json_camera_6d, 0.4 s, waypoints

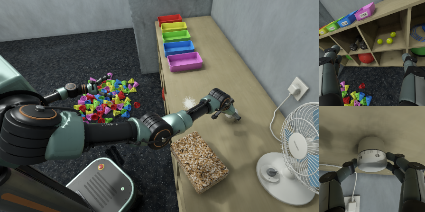R 376 35 879, 56 28 78, -51 -62 59, 54, tips 0 -36 145, 12 36 146, -12 35 146. L -324 -130 1125, 89 -15 44, 29 91 -28, 126, tips 0 75 145, 12 -74 147, -12 -74 147. Camera 759, -7 -66 -75
{"right": {"position": [0.376, 0.035, 0.879], "rotation": [-0.653, 0.729, 0.206, -0.511, -0.625, 0.590], "gripper": 0.054, "thumb": [0.000, -0.036, 0.145], "index": [0.012, 0.036, 0.146], "middle": [-0.012, 0.035, 0.146]}, "left": {"position": [-0.324, -0.130, 1.125], "rotation": [0.360, -0.377, -0.853, 0.293, 0.914, -0.280], "gripper": 0.126, "thumb": [0.000, 0.075, 0.145], "index": [0.012, -0.074, 0.147], "middle": [-0.012, -0.074, 0.147]}}

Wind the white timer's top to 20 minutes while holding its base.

{"right": {"position": [0.369, 0.011, 0.857], "rotation": [-0.645, 0.735, 0.207, -0.529, -0.626, 0.573], "gripper": 0.039, "thumb": [0.000, -0.016, 0.140], "index": [0.012, 0.019, 0.143], "middle": [-0.012, 0.018, 0.143]}, "left": {"position": [-0.299, -0.134, 1.116], "rotation": [0.305, -0.380, -0.873, 0.250, 0.917, -0.311], "gripper": 0.122, "thumb": [0.000, 0.066, 0.148], "index": [0.012, -0.068, 0.148], "middle": [-0.012, -0.068, 0.148]}}
